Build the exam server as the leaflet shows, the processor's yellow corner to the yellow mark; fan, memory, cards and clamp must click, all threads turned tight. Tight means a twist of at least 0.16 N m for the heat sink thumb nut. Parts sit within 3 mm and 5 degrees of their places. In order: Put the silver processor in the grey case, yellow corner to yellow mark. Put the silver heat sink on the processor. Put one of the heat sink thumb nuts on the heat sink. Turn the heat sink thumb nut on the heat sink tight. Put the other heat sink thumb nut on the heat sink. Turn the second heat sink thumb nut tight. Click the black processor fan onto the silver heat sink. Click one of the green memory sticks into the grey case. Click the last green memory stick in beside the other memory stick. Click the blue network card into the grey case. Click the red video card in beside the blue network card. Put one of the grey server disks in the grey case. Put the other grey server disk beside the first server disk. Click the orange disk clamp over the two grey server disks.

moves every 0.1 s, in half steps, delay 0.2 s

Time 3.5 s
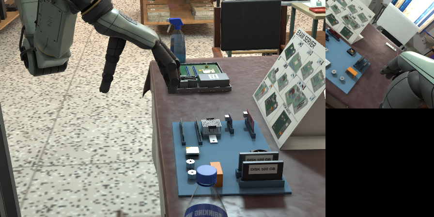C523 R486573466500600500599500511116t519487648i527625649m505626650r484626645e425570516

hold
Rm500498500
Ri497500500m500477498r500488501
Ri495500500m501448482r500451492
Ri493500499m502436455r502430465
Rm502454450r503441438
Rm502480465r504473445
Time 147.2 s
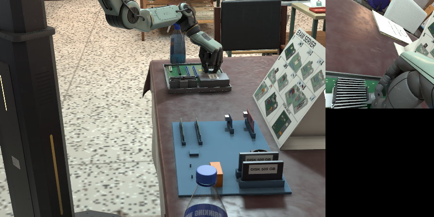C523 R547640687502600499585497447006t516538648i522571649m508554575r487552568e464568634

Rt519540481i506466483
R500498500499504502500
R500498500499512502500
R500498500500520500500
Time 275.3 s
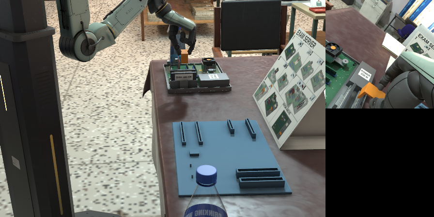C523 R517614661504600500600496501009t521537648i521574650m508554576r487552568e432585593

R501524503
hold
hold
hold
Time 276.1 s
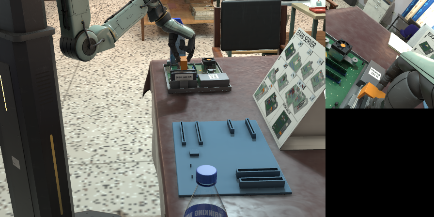C523 R517619662504600500600496504009t521537648i521574650m508554576r487552568e431585592

R500504500
R500508500
R500512500
R500512500
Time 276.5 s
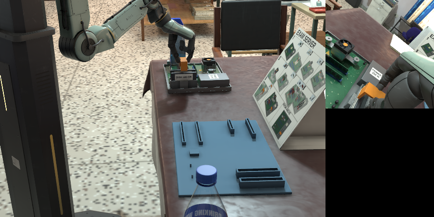C523 R517620662504600500600496507009t521537648i521574650m508554576r487552568e430585592

R500512500
R500512500t502537484
hold
hold
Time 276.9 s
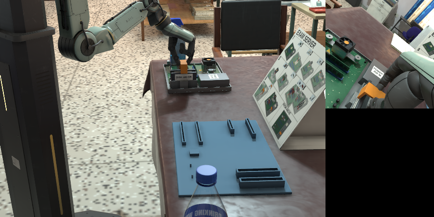C523 R517623662504600500600496506009t520537648i521574650m508554576r487552568e430585591

hold
hold
R500508500
R500514500
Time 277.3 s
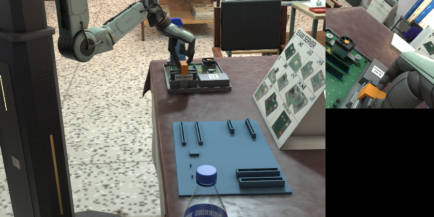C523 R517623662505600500600495506009t519537648i521574650m508554576r487552568e430585591

R500516500
R500518500
R500518500
R500516500
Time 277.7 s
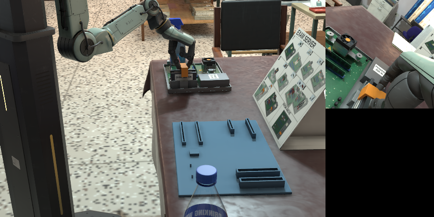C523 R517627662504600500600496506009t518537648i521574650m508554576r487552568e430585591

R498514499
R499510497
hold
R501504498t506538484
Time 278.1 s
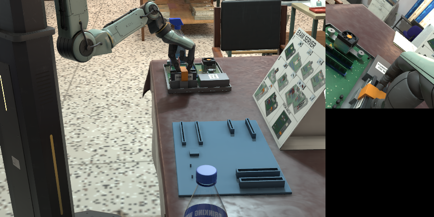C523 R517629662505600500600495506009t518537648i521574650m508554576r487552568e429585590

hold
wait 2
R501502498t503520494i504479493
R501500498t499500500i500499500
Rt500499500i500501500
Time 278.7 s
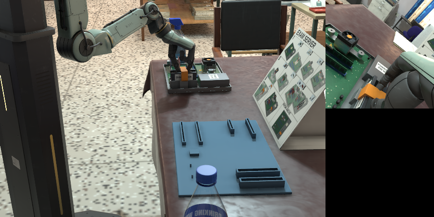C523 R517629662505600500600495507009t519536648i521574650m508554576r487552568e429585590

hold
R500500500t500500499i500500499
R500498500t501507499i501493498m499498513r500497512
Rt502523494i503478493m499498510r500497509
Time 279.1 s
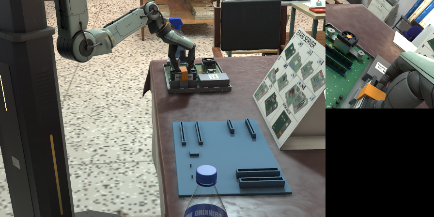C523 R517629662504600500600496506013t519534648i521576650m508554576r487552568e429585590

Rt504536487i506465485m500500504r500499504
R500500500t505540483i507461481m500500496r500500497
hold
Rm500500496r500500497
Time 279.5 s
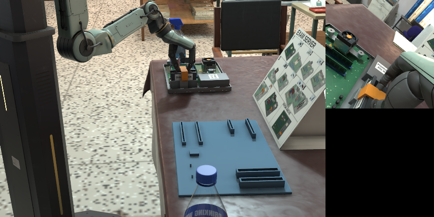C523 R517629662504600500600496506008t518536648i522574650m508552582r487549574e429585590

Rm500500496r500501497
Rr500501497
Rm500501497r500501497
hold
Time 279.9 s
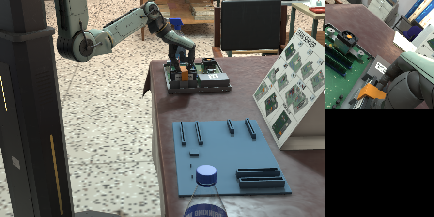C523 R517629662504600500600496506008t518537648i522574650m508552578r487550571e429585590

Rt506539483r500501498
hold
hold
R500510500
R500518500
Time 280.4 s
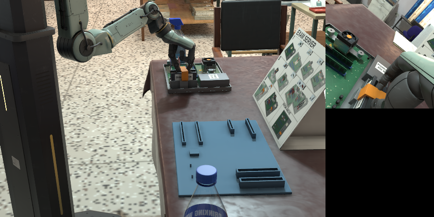C523 R517629662504600500600496506008t518537648i522574650m508553576r487551568e429585590

R499520497
R501526498
hold
hold
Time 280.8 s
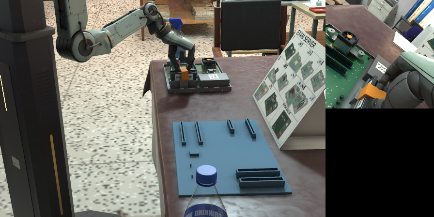C523 R517630662505600500600495506008t518536648i522574650m508553576r487551568e429585590

R503490502t505532486i506468484m500501499r500501499
R499468502i504478489
R499464502i504478488
R498484499t506529486i505476487
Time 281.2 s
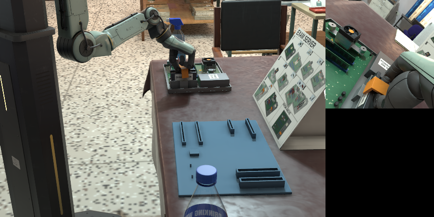C523 R517631662505600500600495506000t519548645i523560645m508554576r487552567e429585590

R502494501i505475487
hold
Rt506530486i505474486
hold
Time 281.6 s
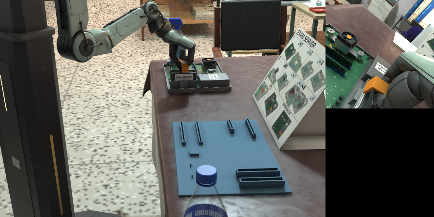C523 R517629662505600500600495506000t518548645i524560646m508554575r487552567e429585590

Rt506531486i505473485
hold
R500494500
R500480500t507532485
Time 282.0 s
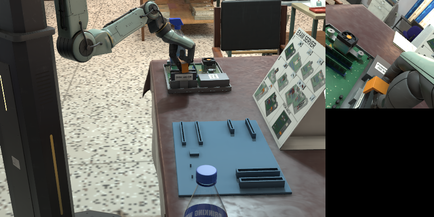C523 R517629662505600500600495506000t518548646i524559646m508554575r487552567e429585590

R500468500
R500466500i505472484
R500468500
R500472500
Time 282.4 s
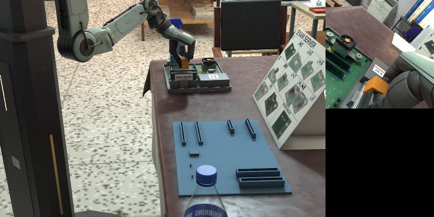C523 R517623662505600500600495506000t518548646i524559646m508554575r487552567e430585591

R500478500
hold
hold
hold
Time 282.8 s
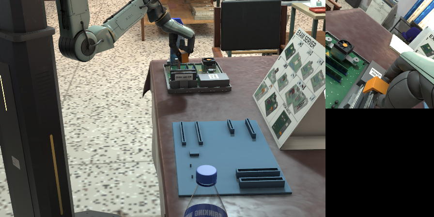C523 R517618661505600500600495506000t518548646i524559646m508554575r487552567e430585592

R500510500498504503500
R500520500493508507500
R500526500490512508500
R500528500490514508500
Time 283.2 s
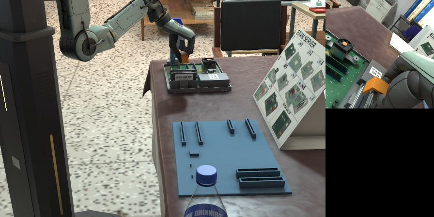C523 R517621661502600497600498503000t518548646i524559646m508554575r487552567e432585593

R499524502492512509500
R498516499494508506500
R498508499496504502500
Rt508533484
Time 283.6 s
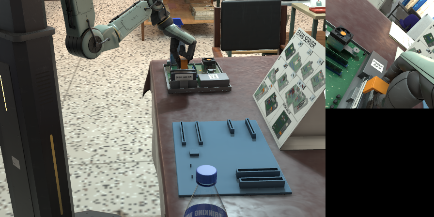C523 R516626661496600491600503495000t518548646i524559646m508554575r487552567e435584598

R500500500
hold
hold
R500502500502500501500
R500504500
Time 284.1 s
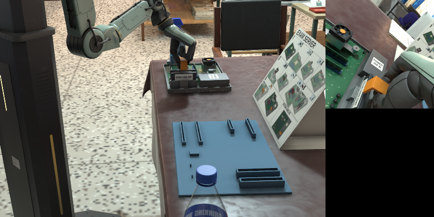C523 R516626661496599490600504494000t519548646i524559646m508554575r487552567e435584598

R501506498
R501510498
R500512500
R500512500
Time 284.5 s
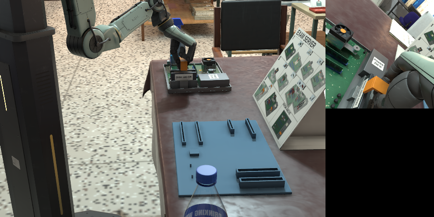C523 R516627661495599491600504494000t519548646i524559646m508554575r487552567e435584598

R500512500
R500512500
hold
hold
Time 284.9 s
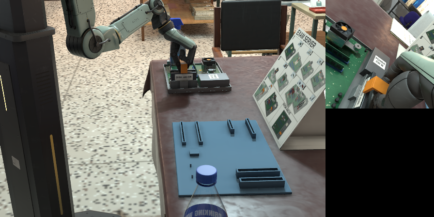C523 R516630661495599491600504494000t519548646i524559646m508554575r487552567e435584597

R500500500
hold
R500496500t506525490i504478489
R500478500t502509497i501492497
R500456500501500498500t500499500i501500500
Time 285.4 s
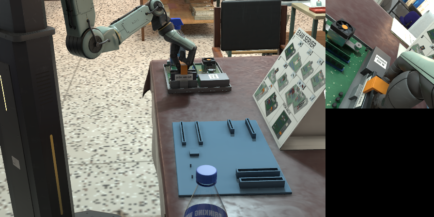C523 R516631661495599491600504494000t519547646i524559646m508554575r487552567e435584597

R500436500505496496500i500501500
R502426501507492493500
R502442501509492490500t501500500i500501500
R502470501509492490500t501498500i500503500
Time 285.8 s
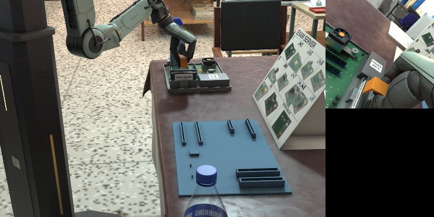C523 R517620661498600494600502496000t518545647i524561647m508554575r487552567e435584597

R502500501507494493500t501492500i499510501m500498503r500498503
R502520501t500488501i497517502m500499505r500497507
R502516501t501486502i497518503m500499509r500497508
R500506500t500490502m500500508r500498507
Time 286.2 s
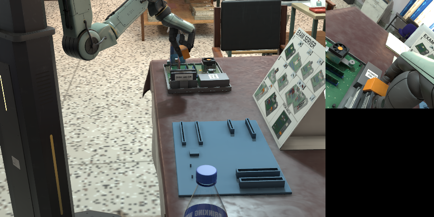C523 R517616662504600500600496501005t519538647i522571648m508553578r487550570e432585594

Ri498506501m500500504r500500505
Rt500498500m500500503r500500504
Ri499501500m500500503
Ri500501500
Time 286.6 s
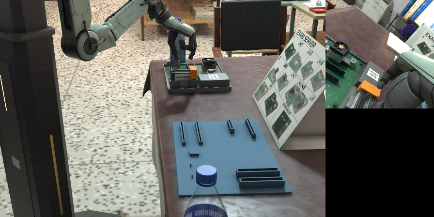C523 R517617662504600500600496501021t519528649i520583650m508552585r487548578e432585593

Rm500500503
hold
hold
R502496501500490500500t500496501i499503500
R504496501500482500500t500492501i499507500
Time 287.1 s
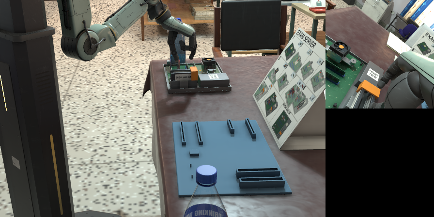C523 R517617662504600500600496501021t519528648i520585650m508552589r487548579e432585593

R507498500501474498500t500490500i500509500
R507502500502468501500t500489500i500511500
R507504500502466501500t500489500i500510500
R507504500501464498500
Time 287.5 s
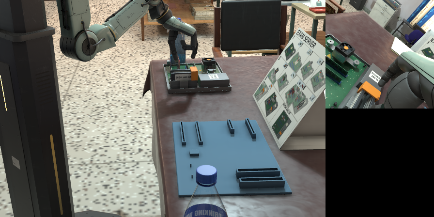C523 R519616662504600501598496520036t519518649i519595650m508552590r487548579e430585591

R507504500500464500500
R507506500500464500500
R507506500500464500500
R507506500500466500500
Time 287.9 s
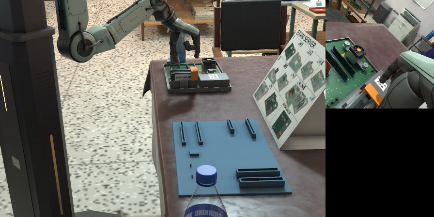C523 R520617662503600502588496547047t519510649i519601650m508552590r487548579e430585591

R509504501500466500500
R509504501500464500500
R509506501502464501500
R507506500502466501500
